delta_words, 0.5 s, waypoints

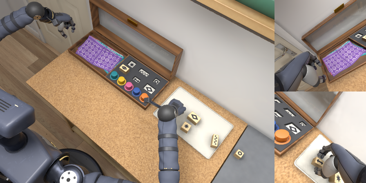R 180 1046 494, 0 100 0, 57 0 82, 36, tips 15 21 125, 24 73 126, 6 72 125, -10 40 66, -21 39 59. L -326 913 874, 7 100 -5, -64 0 -77, 19, tips 15 -23 124, 15 -70 126, 6 -43 74, -10 -41 66, -21 -39 60. Base. Camera 1081, 2 86 51, 100 -2 0

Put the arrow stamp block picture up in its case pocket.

R right 0 close 20t500510500i500488500m500490500r500500500l500500500 L right 0 close 1t500499500i500500500m500500500r500500500l500500500 B500500500
